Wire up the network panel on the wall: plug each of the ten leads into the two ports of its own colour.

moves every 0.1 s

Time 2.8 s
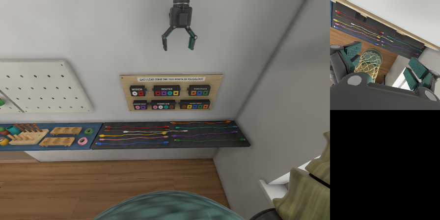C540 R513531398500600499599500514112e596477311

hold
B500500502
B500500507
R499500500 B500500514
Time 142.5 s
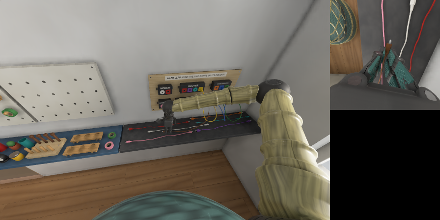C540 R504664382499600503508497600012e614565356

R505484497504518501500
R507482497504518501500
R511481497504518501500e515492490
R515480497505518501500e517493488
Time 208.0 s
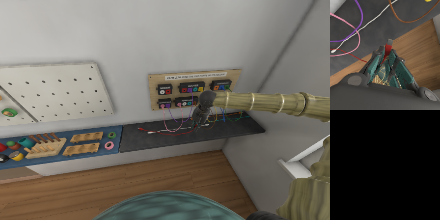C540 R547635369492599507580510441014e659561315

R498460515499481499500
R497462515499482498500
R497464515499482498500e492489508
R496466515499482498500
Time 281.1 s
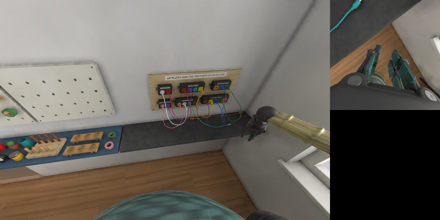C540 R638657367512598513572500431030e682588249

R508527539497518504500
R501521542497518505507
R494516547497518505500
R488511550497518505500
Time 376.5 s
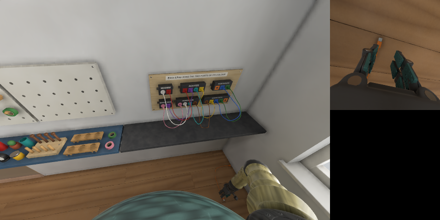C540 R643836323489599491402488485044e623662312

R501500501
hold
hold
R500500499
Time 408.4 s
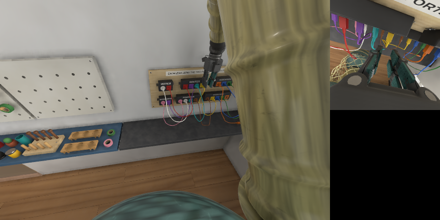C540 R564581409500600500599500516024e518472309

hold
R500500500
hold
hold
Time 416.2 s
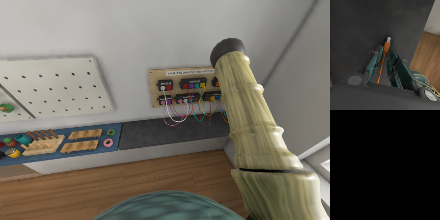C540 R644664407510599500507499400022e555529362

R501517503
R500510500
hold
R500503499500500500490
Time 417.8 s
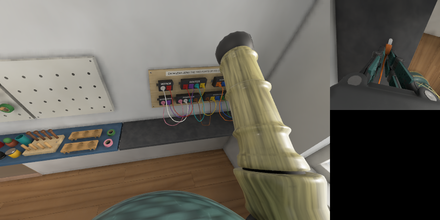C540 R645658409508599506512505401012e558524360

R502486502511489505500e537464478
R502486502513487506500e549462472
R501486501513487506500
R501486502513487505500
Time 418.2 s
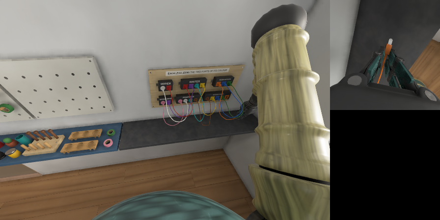C540 R645652410497597525530525408012e577509349

R501487502513487505500
R501487502513488506500
R500486501513488506500
R499486500513487506500
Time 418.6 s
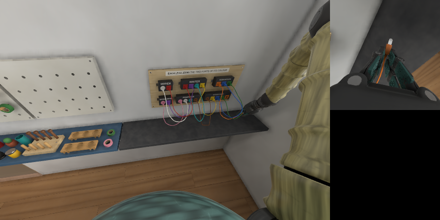C540 R645647410483589542543545422012e603500333

R498486500513487506500
R497487500513487507500e548503466
R496487500512487508500e542507471
R495487500510488510500e536510476
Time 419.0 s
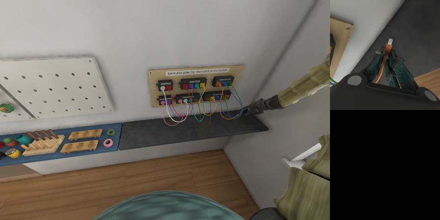C540 R644641411465578552550563441012e624501318

R494487499508488511500e532514481
R493488499508487512500e528516485
R492487498508487512500e527518487
R492487498508487512500
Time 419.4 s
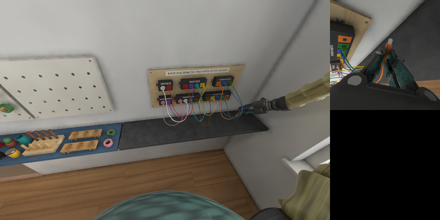C540 R641636410442564551548577458012e636507311

R492487497508487512500
R491488498508487512500
R491489498508487512500
R491490498508487512500
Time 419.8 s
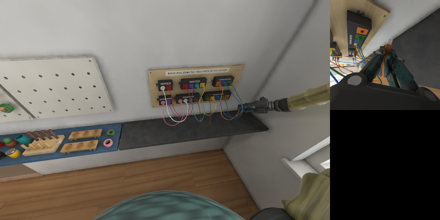C540 R638631409423546545539589476012e646516307

R491490498508488512500
R490490499508487512500
R490490499507487512500e511528506
R489490499505488513500e508527509
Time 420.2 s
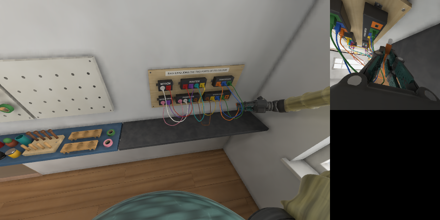C540 R634627409409527532525596492012e652527307

R487488500504487514500
R486490502503487514500
R487493504502488513500
R487495507502489511500
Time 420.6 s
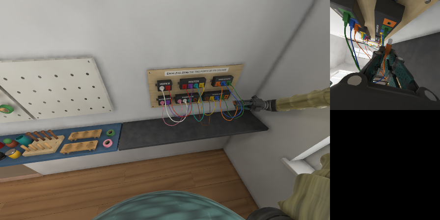C540 R628624409402508517508600499012e652539313

R487496511502492509500
R487496516501495505500
R489497517
R491498510
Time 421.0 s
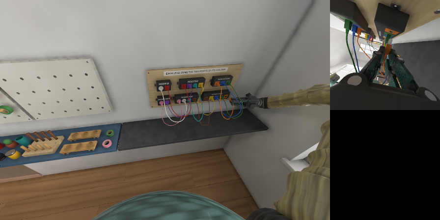C540 R622623416400500508500600501012e646545321

R495499503500501500500
hold
hold
hold
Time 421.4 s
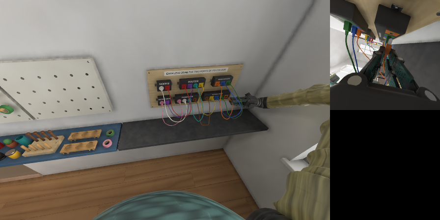C540 R622622416400500509500600501012e647545322

hold
hold
hold
hold
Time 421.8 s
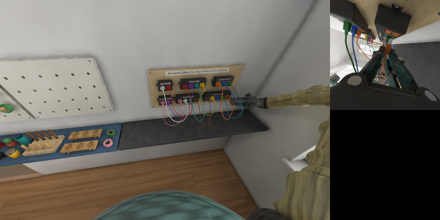C540 R624622417400500509500600501012e649547322

hold
R502502499
R503502499
hold
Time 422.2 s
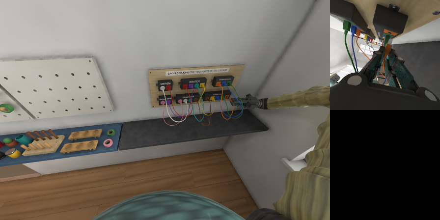C540 R626623417400500509500600500012e649548323

hold
hold
hold
hold
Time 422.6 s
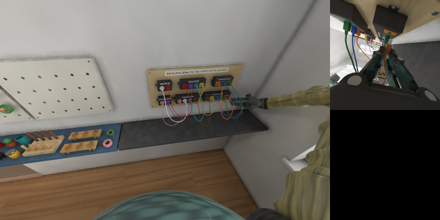C540 R624623416400500509500600500012e648547322

hold
hold
hold
hold
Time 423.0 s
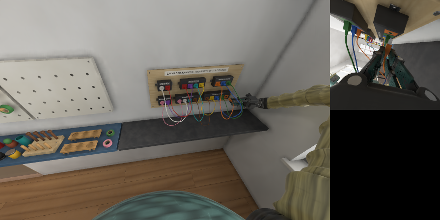C540 R624623416400500509500600500012e647547322

hold
hold
R498500500
R497499499
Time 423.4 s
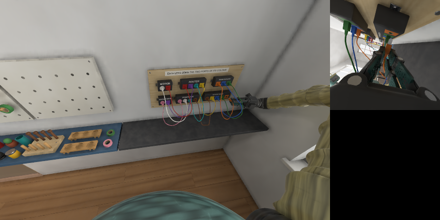C540 R624623417400500509500600500012e648547322

R498499499
hold
hold
hold
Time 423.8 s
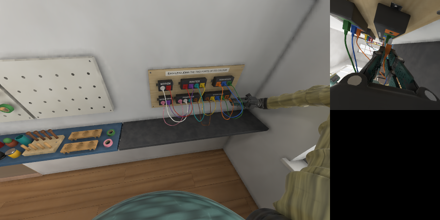C540 R625622417400500509500600500012e650547322

hold
hold
hold
hold
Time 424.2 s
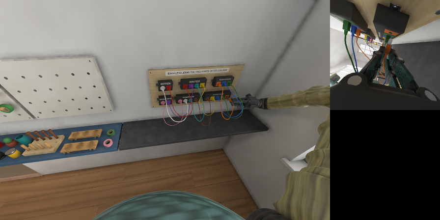C540 R625623417400500509500600500012e650547322

hold
hold
hold
hold
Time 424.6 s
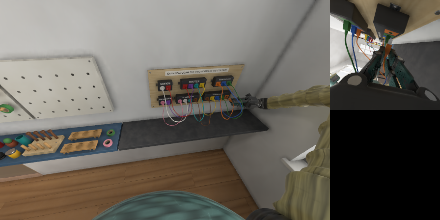C540 R624623417400500509500600500012e649547322

R497498500
R497497500
hold
hold
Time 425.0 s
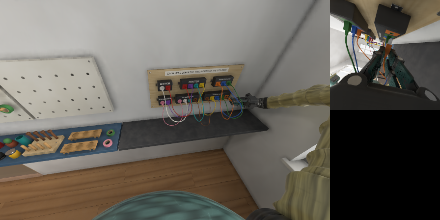C540 R623622417400500509500600500012e648546322

hold
R499500499
hold
hold
hold
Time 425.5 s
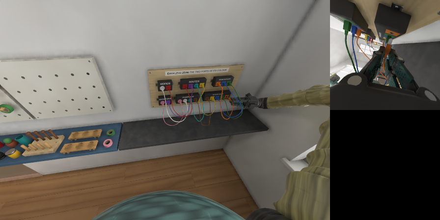C540 R624622417400500509500600500012e649546322

hold
hold
hold
hold
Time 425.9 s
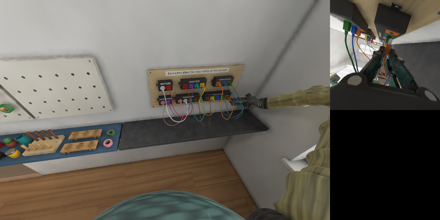C540 R624622417400500509500600500012e649547322

hold
R501500500
hold
hold
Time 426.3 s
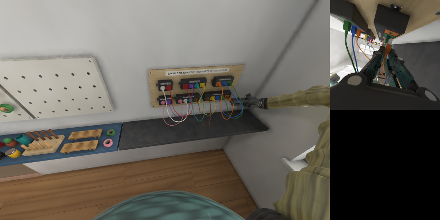C540 R625623417400500509500600500012e650547322

hold
hold
hold
hold
hold
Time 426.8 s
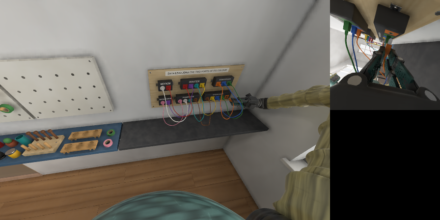C540 R625623417400500509500600500012e649547322

hold
hold
hold
R498499499
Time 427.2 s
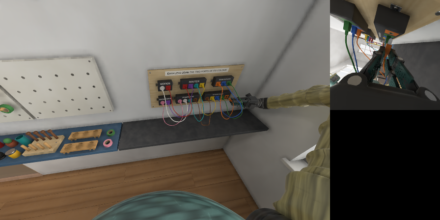C540 R624622417400500509500600500012e649547322

R497499499
hold
hold
hold
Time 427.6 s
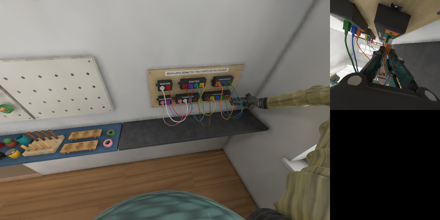C540 R624622417400500509500600500012e649547322

R495499504500500499500
R491499507
R489499508
R492499507e493501508
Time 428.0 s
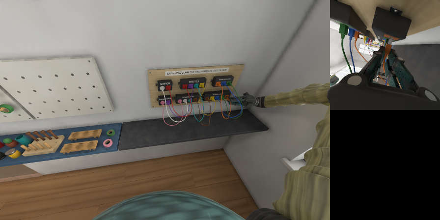C540 R620622419400501509501600500012e647546324

R496498506
R498499505
R502499504
R506499503
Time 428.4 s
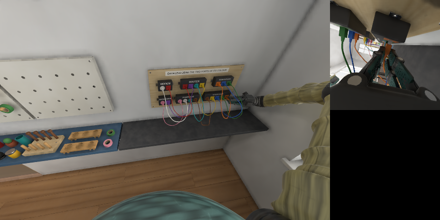C540 R621622421400501508501600500012e646547326

hold
R503500502
R502500502
hold
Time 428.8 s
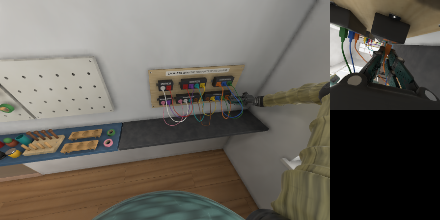C540 R622622422400500508500600500012e646548327

hold
R503499505
R503499509
R503499511
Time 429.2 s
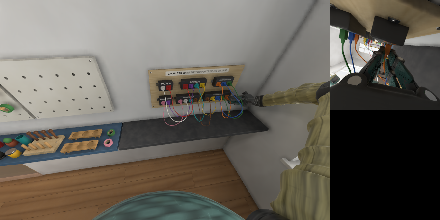C540 R622622423400501507501600500013e645549329

R502499511
R499499508
R496499507
hold
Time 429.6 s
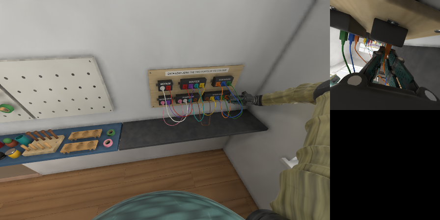C540 R622622424400501507501600500012e644550330

R496499507
hold
R496499508
hold
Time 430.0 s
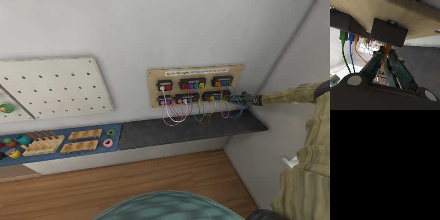C540 R621622424400500507500600500012e644550330

R496499508
R497499507
R498499502
R499499498
R499499498
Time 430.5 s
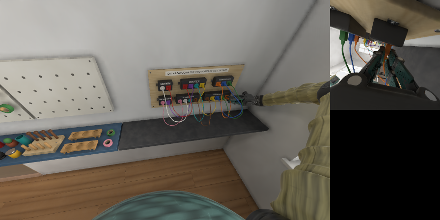C540 R621622423400501508501600500012e645549327

hold
R499499498
hold
R500499499
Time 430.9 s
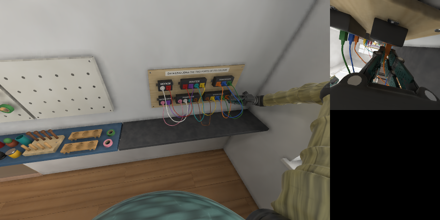C540 R621622423400501509501600500012e645548326

R499499502
R498498505
R499498502
R498498499500501500518
